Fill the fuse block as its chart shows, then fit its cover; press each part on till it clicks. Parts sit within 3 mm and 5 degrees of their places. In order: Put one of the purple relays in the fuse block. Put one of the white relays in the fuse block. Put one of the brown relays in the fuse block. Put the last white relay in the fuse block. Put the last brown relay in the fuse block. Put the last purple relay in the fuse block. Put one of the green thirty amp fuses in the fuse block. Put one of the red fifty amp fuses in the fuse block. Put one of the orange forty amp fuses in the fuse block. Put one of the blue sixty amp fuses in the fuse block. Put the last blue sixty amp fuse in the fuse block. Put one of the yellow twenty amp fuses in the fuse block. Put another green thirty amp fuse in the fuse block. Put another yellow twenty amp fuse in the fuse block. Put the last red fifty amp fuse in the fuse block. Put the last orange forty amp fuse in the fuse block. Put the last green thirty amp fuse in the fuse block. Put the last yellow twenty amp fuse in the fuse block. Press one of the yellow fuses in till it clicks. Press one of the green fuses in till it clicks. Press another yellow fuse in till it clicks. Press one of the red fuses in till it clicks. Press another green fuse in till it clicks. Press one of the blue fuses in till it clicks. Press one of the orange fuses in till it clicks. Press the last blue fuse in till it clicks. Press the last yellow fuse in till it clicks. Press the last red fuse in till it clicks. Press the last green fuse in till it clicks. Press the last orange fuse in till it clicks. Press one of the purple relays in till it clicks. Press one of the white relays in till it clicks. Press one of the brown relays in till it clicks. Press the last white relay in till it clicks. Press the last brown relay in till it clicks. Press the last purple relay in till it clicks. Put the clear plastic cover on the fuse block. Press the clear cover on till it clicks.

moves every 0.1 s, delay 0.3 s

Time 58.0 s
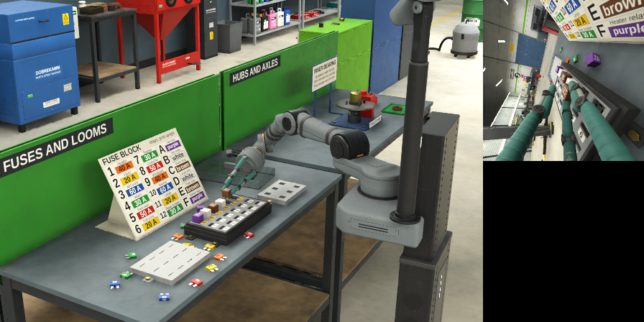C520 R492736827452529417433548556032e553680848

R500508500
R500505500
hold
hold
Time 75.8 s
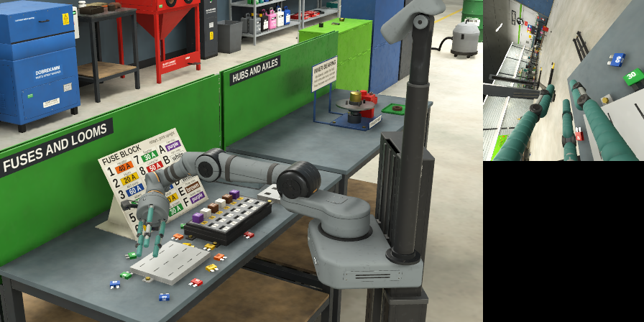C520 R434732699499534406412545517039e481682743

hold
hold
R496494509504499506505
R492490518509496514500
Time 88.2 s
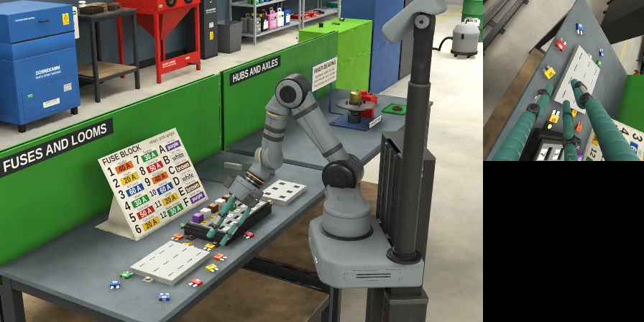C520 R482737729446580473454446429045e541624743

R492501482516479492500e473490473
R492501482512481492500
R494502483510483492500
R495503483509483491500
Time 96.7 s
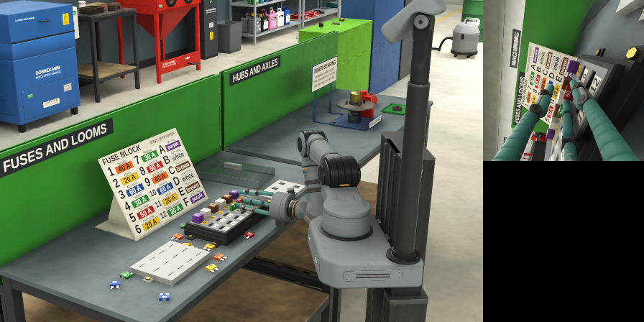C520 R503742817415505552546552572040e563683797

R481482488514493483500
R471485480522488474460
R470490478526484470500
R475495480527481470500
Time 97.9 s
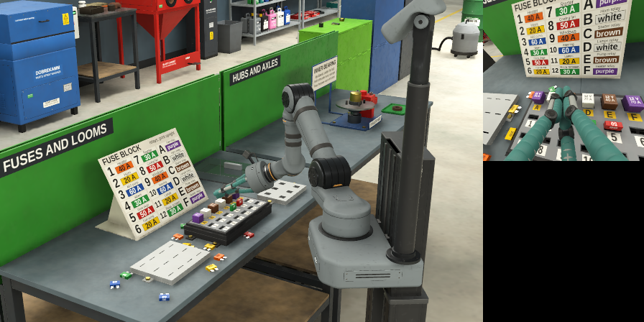C520 R481731800415548521493451587002e548637776

R482502485527467482500
R482502486526466482500
R481503487525464482500
R481503488523464483500
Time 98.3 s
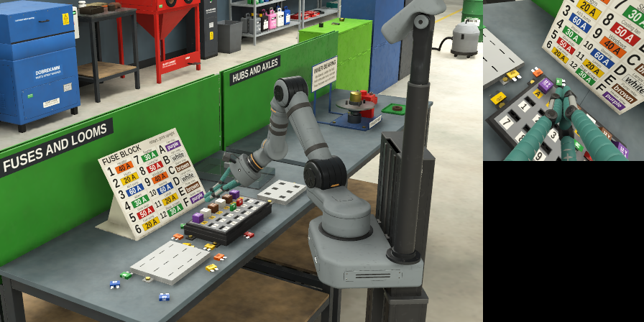C520 R473732793425566506443431544002e541630766

R482503489521465484500
R482503489520465485500
R481505488518463484500
R481507488516462482500
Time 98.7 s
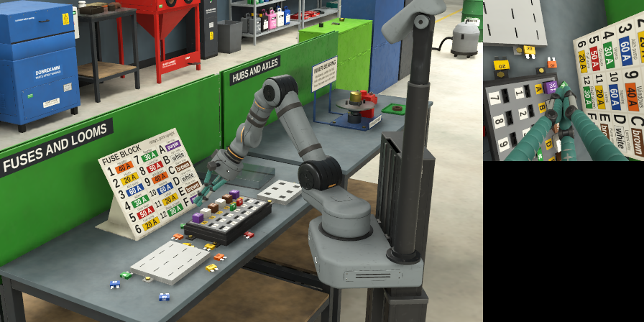C520 R465733787444583499419445481002e531627758

R481509489514461480500
R481512490512460480500
R481518491508461481500
R483524493505465483500
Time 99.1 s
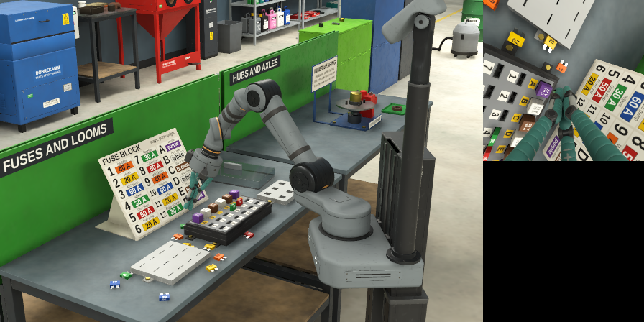C520 R457735782466594498435475428002e517631752

R488527496502475489500
R493524498501487495500
R498513500500494498500
hold
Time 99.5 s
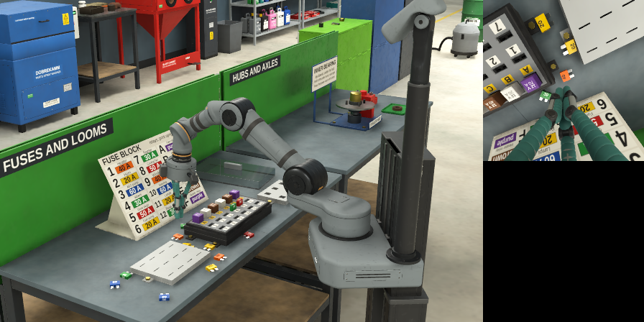C520 R449742778495600498482498402002e498646749

R500500500
hold
R501501499500501500500
R503506494501504500500
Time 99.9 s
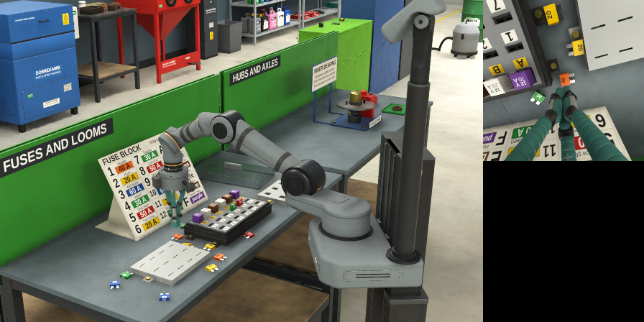C520 R447748778501600499495499400002e493653749

R505511489501505501500
R505515490501504501500
R503516494501503500500
R501513497
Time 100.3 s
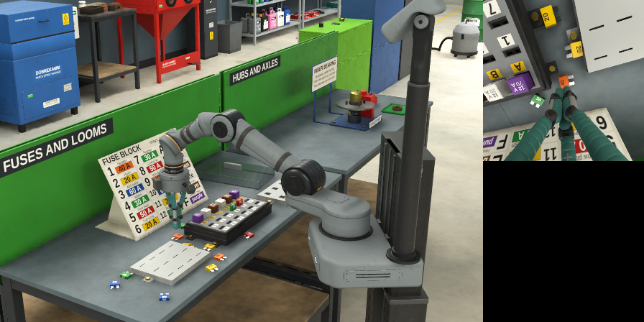C520 R448750776501600499491500400002e493652748

R498508499
R493504500
R488504500
R485504500
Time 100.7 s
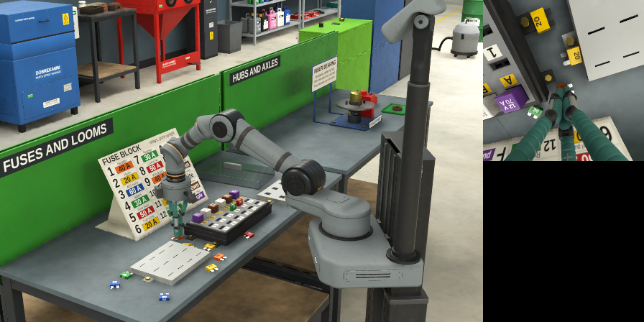C520 R449756774501600501487501401002e492652747

R485503500
R490499500
R496493501500497501539
R503483502500484501500
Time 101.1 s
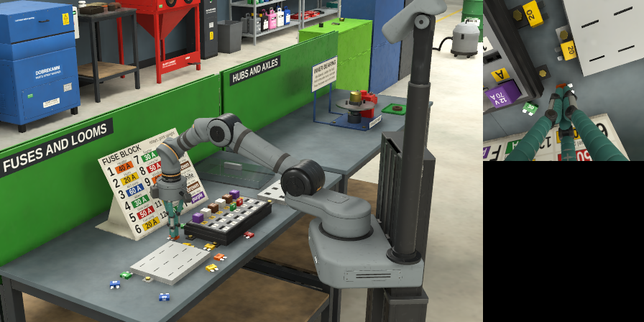C520 R445755774501600501487501401002e490655746

R508477503500471501500
R509480504500466501500
R507488502499469500500
R503495501500481499500
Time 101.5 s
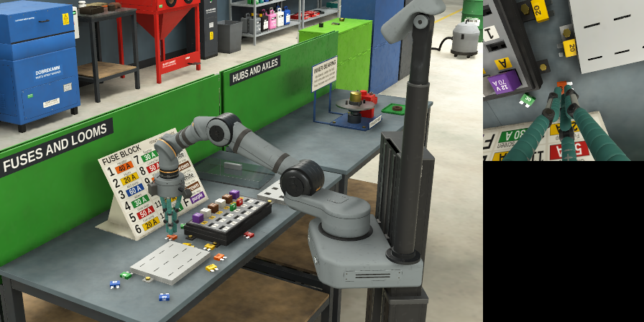C520 R444751774500600501503501400012e490654746

hold
hold
hold
hold
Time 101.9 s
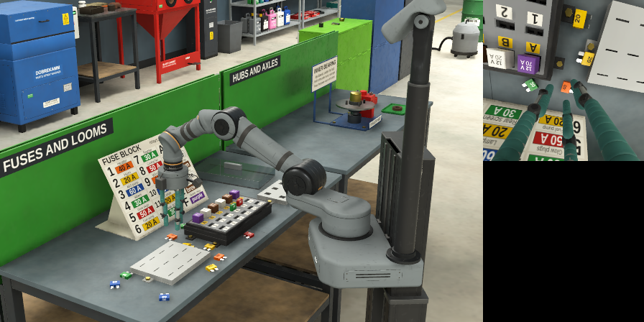C520 R447746775500600500539500408045e494650747

hold
R501500500
hold
hold
R500501501
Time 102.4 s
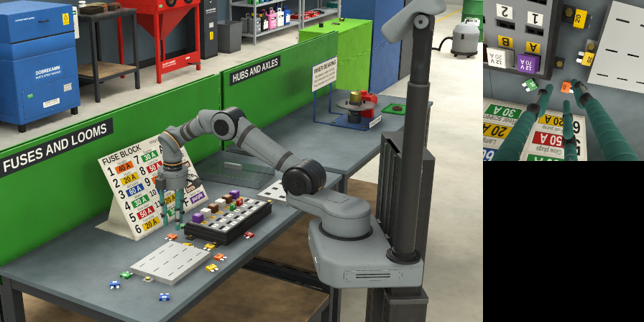C520 R447746775500600500539500408045e493650747

R499507504499499500500
R499513507499498500500
R499519506499498500500
R499521504500498500500
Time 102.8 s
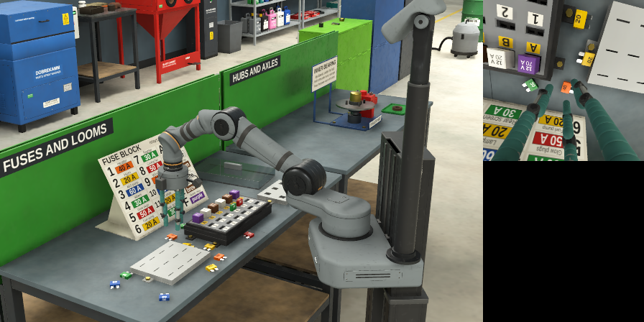C520 R447747775500600500539500408045e494650747

R500517502
R500512500500500501460
R500507500500500501460
R500504501500500500460
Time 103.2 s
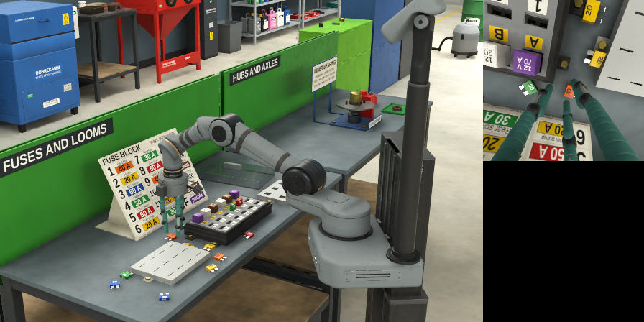C520 R447755778501600499542499409045e492656749

R499503500500500500460
hold
hold
hold
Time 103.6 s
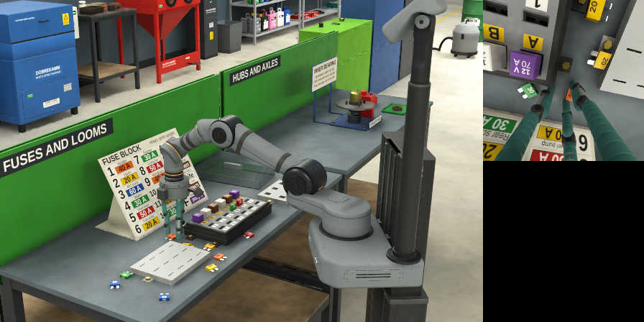C520 R447757778500600499541499409035e492658750

hold
hold
R500490499499502502500
R501478499497506505500
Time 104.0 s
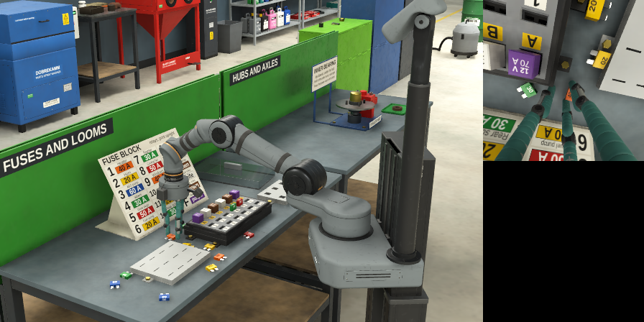C520 R447757778500600499542499409034e492658750

R503473499491514511500
R506477499484522517500e539476523
R506483500478527518500
R506486500474529517500
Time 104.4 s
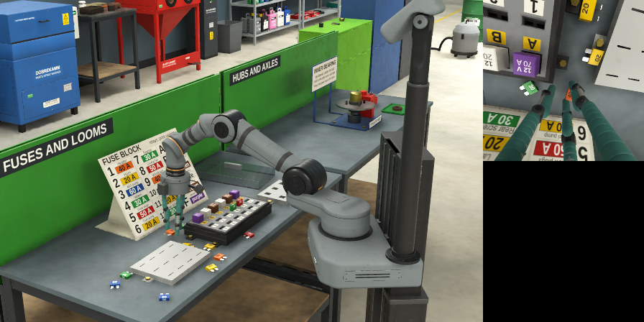C520 R447751777494600496536499407034e494653750

R506487497470529513500
R506486497468528510500
R506486498466528506500
R507486498463528503500
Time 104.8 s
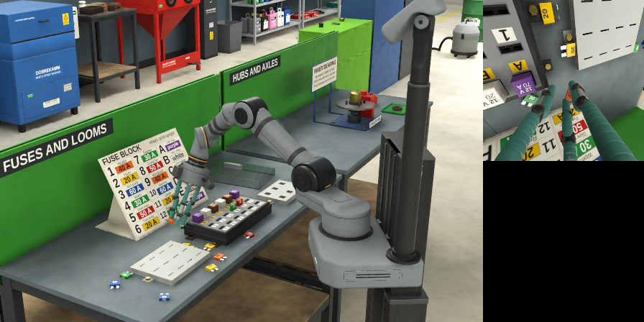C520 R449744777465590474500472404034e510646761

R507486497462527500500
R508486496462527497500
R510486496462527494500
R511486497461527491500
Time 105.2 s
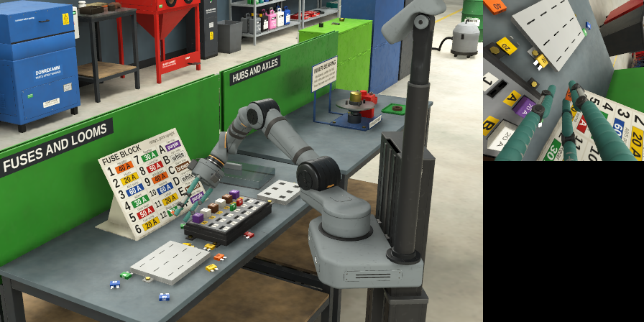C520 R452738775443567453468429438034e520650772

R512488498461527490500
R512489498461528489500
R513491499462528489500
R514493499464528490500
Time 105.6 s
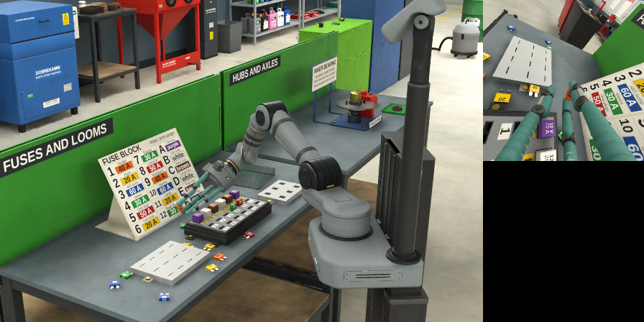C520 R456732774428545448446416503034e528654779

R514495500465529491500
R513496500466530492500
R513498500467530495500
R513499500468530498500
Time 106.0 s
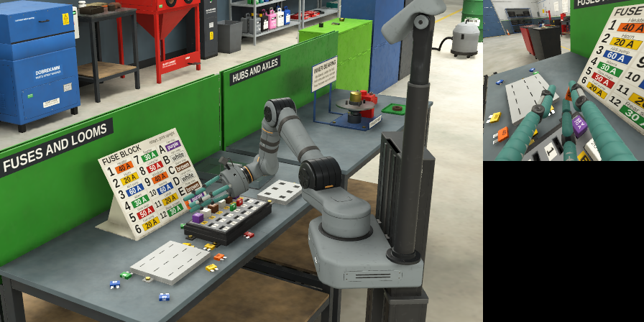C520 R462728774413531462451445568034e534651781

R513500501470530501500
R513501501473529503500
R510502501482521504500
R506502502490513504500e504517503
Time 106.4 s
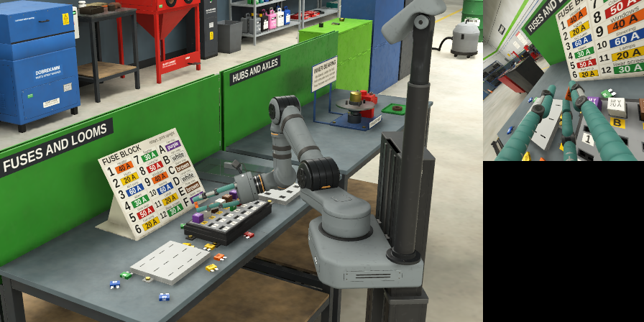C520 R468727774403524492490491599034e538650782

R503501501494508504500e513511494
R503501499494507503500
R505500499494508503500e508508494
R506500502494508503500e509508491
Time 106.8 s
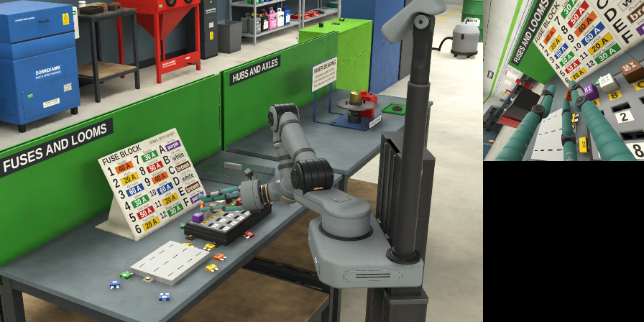C520 R471727776403520515519516597034e538657784

R504501501494508503500e506509490
R504502501493510505500e505514490
R509505501489516511500e507537491
R514510501487521516500e508552486
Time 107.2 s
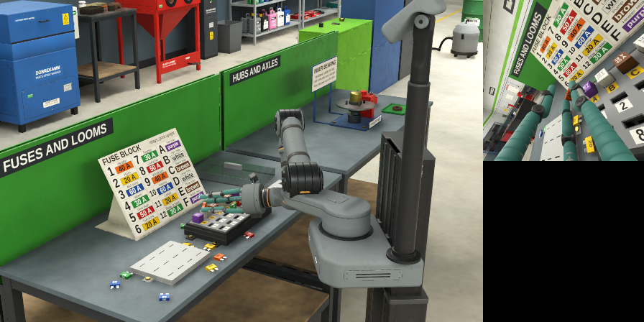C520 R473728775405517525529525592034e542660781

R513517501489517513500
R508520500494510508500
R504513501497505504500
hold
